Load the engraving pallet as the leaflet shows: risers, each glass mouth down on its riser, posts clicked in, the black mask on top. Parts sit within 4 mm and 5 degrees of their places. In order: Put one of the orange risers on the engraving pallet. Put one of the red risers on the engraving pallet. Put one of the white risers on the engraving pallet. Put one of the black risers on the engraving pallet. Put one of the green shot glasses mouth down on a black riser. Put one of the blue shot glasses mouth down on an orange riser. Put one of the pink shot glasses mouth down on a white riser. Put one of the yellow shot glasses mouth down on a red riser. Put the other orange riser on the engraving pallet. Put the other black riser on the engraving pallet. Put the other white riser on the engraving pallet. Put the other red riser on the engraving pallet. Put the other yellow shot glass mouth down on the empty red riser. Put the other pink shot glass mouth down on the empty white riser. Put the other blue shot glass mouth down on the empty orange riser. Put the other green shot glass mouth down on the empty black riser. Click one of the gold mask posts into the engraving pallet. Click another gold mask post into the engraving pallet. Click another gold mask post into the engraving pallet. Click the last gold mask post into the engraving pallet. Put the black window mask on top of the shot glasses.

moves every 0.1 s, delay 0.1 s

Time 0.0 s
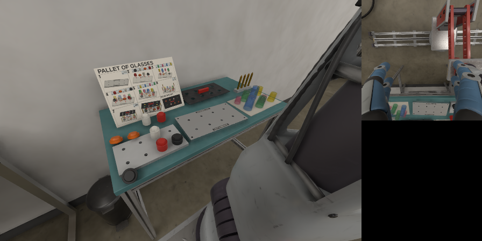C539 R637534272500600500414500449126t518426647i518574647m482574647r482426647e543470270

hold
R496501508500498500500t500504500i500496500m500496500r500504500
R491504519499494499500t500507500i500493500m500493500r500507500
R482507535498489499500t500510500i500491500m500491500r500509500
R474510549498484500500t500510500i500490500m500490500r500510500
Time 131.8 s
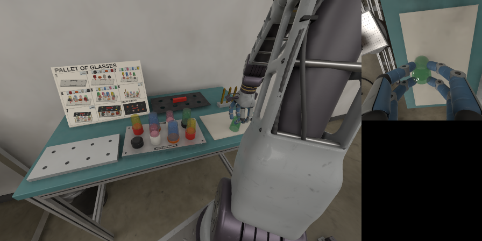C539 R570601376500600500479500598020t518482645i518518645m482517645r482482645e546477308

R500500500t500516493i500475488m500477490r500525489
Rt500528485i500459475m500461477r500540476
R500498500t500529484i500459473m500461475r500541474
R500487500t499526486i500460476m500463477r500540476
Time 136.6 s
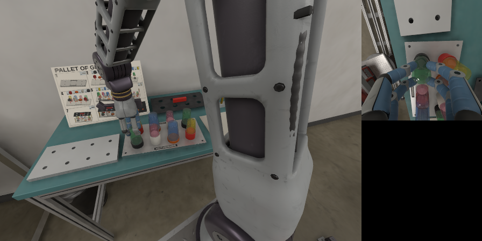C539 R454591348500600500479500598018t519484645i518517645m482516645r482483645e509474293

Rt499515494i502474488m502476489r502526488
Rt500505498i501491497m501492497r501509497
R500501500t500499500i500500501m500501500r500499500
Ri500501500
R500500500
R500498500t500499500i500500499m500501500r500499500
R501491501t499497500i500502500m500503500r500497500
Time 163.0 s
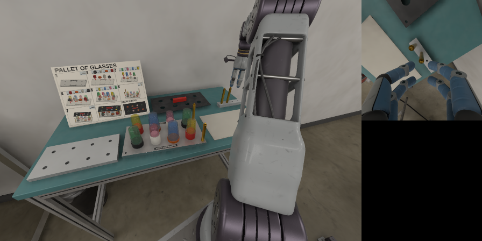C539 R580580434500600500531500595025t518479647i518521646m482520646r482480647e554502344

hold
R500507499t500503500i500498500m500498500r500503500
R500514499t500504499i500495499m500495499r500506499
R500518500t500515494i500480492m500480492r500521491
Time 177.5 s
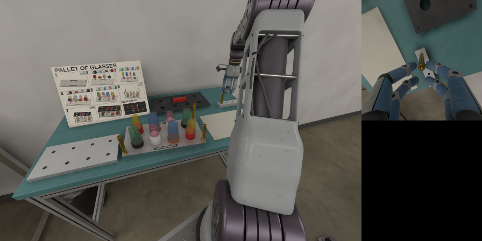C539 R570590432500600500505500600019t518482647i518517647m482516646r482485647e550500343

Ri500500499
hold
Rt500501500
Rm500499500r500501500
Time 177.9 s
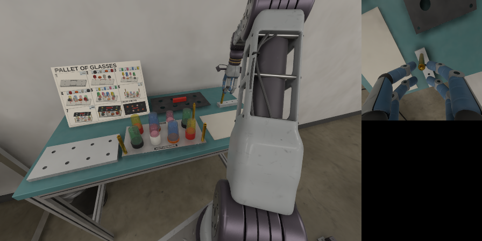C539 R570590432500600500505500600020t518482647i518518646m482517647r482483647e550500343

Rt500505500i500496500m500496500r500504500
Rt500506500m500495500r500505500
Rt500506500i500496500m500495500r500505500
Rt500506500i500495500m500495500r500505500
Rt500500499i500500499m500495500r500505500
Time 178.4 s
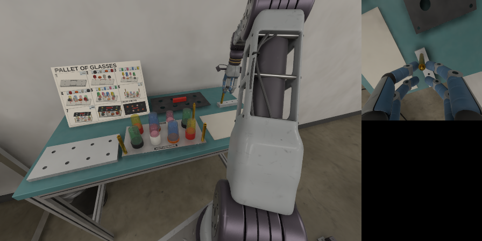C539 R570590432500600500505500600012t518487647i518515647m482513647r482487647e550500343

Ri500500499m500495500r500505500
Rm500494500r500505500
Rt500510497i500488496m500489495r500511495
Rt500522490i500470485m500473483r500527483
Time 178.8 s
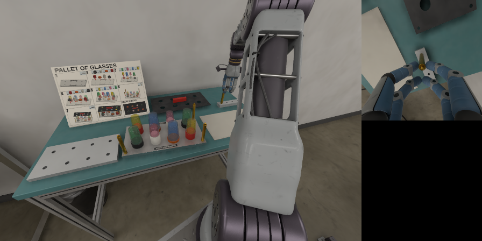C539 R570590432500600500505500600013t518487647i518516646m482507647r482493647e550500343

Rt500531480i500458471m500461468r500539468
R500495500t500532479i500456469m500460467r500540467
R500487500i500456469
R492478497500497500500
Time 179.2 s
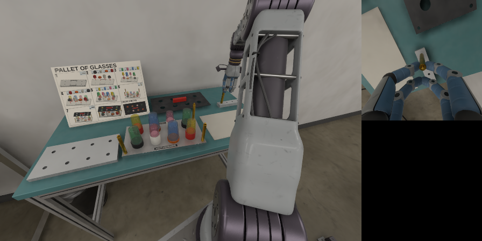C539 R570589432500600500505500600007t518491646i518514646m482504645r482495645e550500343

R481472492500493500500
R467476487500489500500
R456485483500486500500
R449493481500483500500
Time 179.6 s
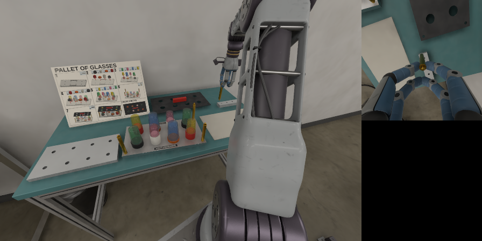C539 R563579428500600500496500600007t518491646i518514646m482504645r482495645e546495338

R448496479499482500500
R448498480499483500500
R448498480500483501500
R448498480500482501500
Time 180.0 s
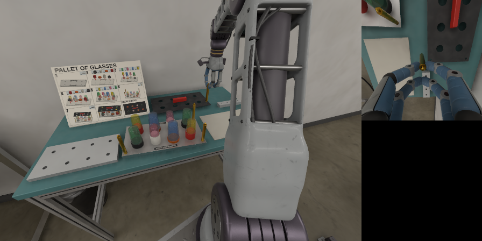C539 R540577420501600500470500596007t518491646i518514646m482504645r482495645e536487329

R449498479499483500500
R448499479500483500500
R448499480500483501500
R448499480499482501500
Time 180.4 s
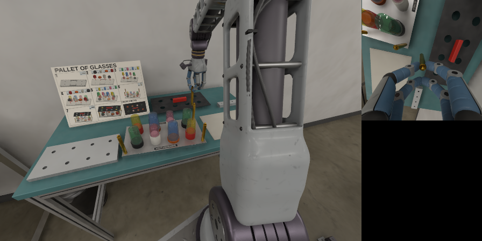C539 R517577411501600501446500584007t518491646i518514646m482504645r482495645e527483322

R449499480499482501500
R448498479500483500500
R448498480500483500500
R448498480500483501500
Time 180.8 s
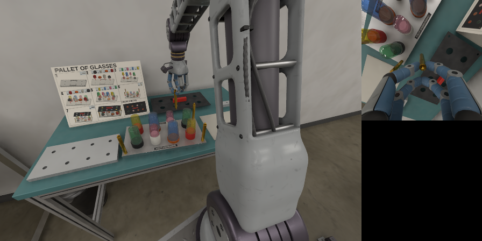C539 R495576402501600500426500567007t518491646i518514646m482504645r482495645e519481316

R449499480500483501500
R449499480500483501500
R448499480499482500500
R448499479499482500500
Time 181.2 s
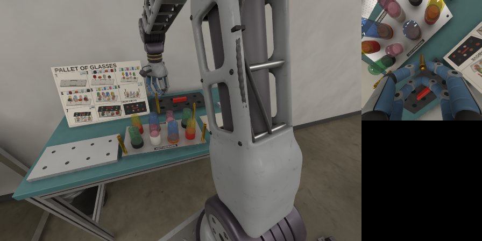C539 R472576393500600501411500546007t518491646i518514646m482504645r482495645e512481313

R448500479500483501500
R449502480500483501500
R450507480499483500500
R459513484499486500500
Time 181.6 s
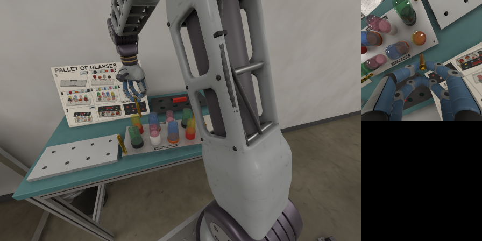C539 R449576384500600500402500521007t518491646i518514646m482504645r482495645e502483312

R472520489500491501500
R485518495500495501500
R495512498
R500506500
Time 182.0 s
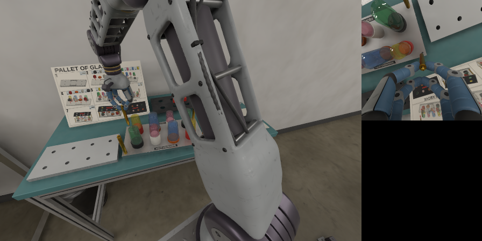C539 R436583379501600500400501505007t518491646i518514646m482504645r482495645e495486313

hold
R500501500
hold
hold
hold
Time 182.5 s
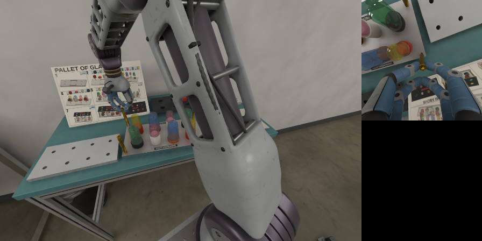C539 R436585379500600500400500505007t518491646i518514646m482504645r482495645e494486313

R500504500
R499508499
R499509499
R500508499
R500508500
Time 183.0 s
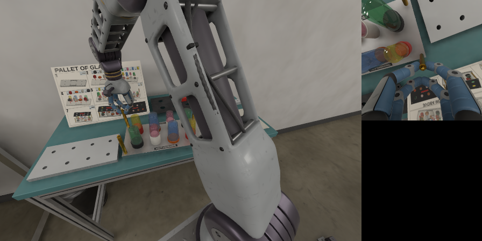C539 R436588378500600500400500505007t518491646i518514646m482504645r482495645e494487314

R500507501
R500504500
hold
Rt500530481i500455468
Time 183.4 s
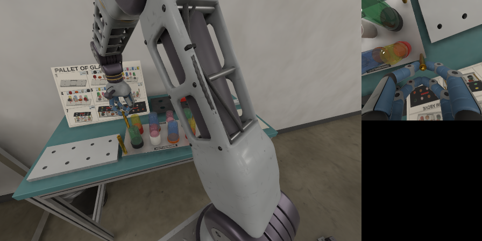C539 R436590378500600500400500505007t518491645i518514646m482504645r482495645e493488315

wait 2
R501504500
R502507500
R502508500
R501509500
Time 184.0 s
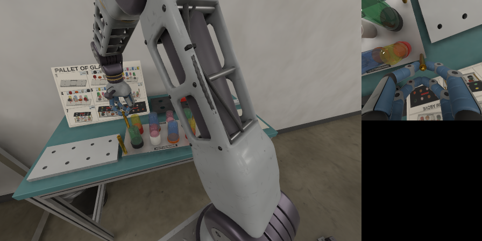C539 R436591379500600500400500505007t518491645i518514645m482504645r482495645e493488315

R500506500i500456469
R500503500
R500500500t500531480i500457470
R500497500
hold
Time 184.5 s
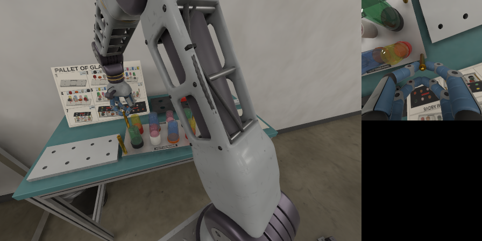C539 R436591379500600499400500505007t518491645i518513645m482504645r482495645e493488315

hold
R499497500t500524486i500465479m500468478r500532478
Rt500509496i500487495m500488494r500512494
R500497500t500500499i500500501m500499500r500501500
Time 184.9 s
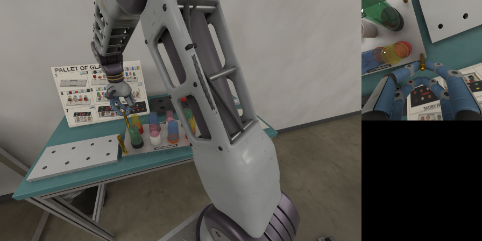C539 R436590378500600500400500505007t518490646i518513646m482505645r482495645e493487315

R500497500t500500499i500501500m500501500r500499500
Rt500500499
Ri500500499m500500499r500500499
R500499500t500498500i500502499m500502499r500498499
R500495500t500494500i500507499m500508500r500492500
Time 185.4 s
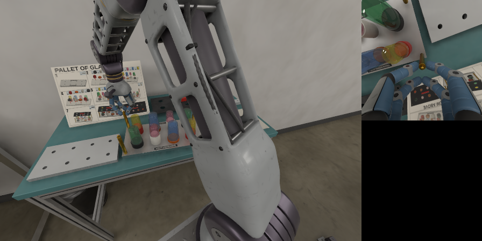C539 R436589378500600500400500505012t518488646i518516646m482507646r482493646e493487314

R501482500t500489500i500510500m500513501r500487501
R503469503500502500500t500492500i500507500m500512501r500488501
R513469512500508500500t500497501i500503501
R524477523500513500500i500499501
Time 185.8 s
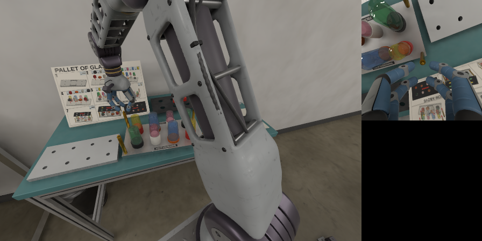C539 R437582379500600500400500506030t518478646i518524646m482518646r482482646e495486313

R530488529500516500500i500498501
R531498530500518500500m500501500
R532506530500518500500i500498500
R532508531500518500500
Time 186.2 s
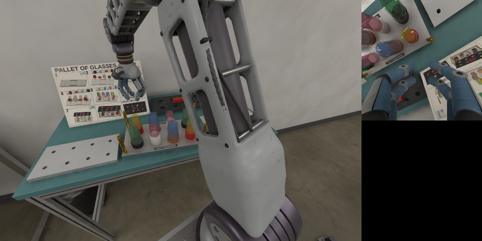C539 R449576390500600500404500529029t518478647i518523647m482521646r482479646e501485316

R532509531500518499500
R532510530500518499500
R532510530501518500500
R532510531501518500500
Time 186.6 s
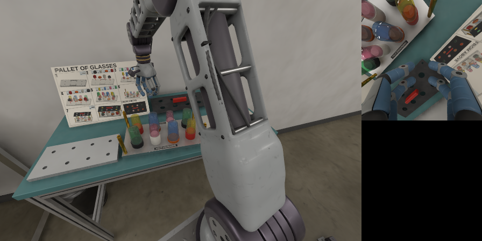C539 R463580404500600499416500554028t518478647i518522647m482522646r482478646e505489324

R531510530500518500500
R531511530500518500500
R532511530500518500500
R532511531500518500500
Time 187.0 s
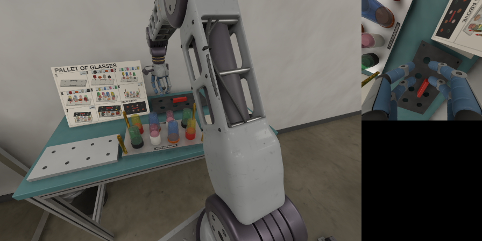C539 R476584417500600500434500575028t518478647i518522647m482522646r482478646e509493333

R532512531501518499500
R531515530501517499500
R531519529500517500500
R529523527500516500500
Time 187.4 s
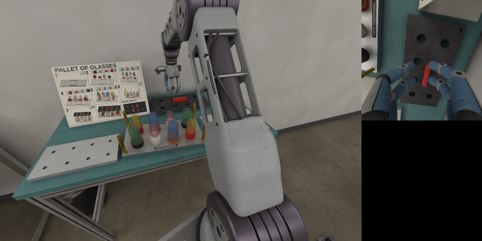C539 R490590430500600500456500590028t518478647i518522647m482522646r482478646e514501343

R519523518501511500500
R508520508501505500500
R503513503
R501508501
